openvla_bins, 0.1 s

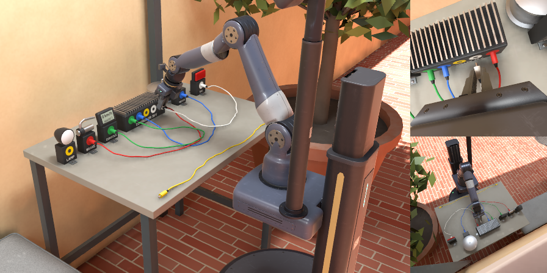R -179 -127 1991, -37 67 65, 58 -38 72, 13. Base. Camera 886, 1 -89 -46

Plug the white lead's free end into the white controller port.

127 130 130 128 128 128 0 128 128 128
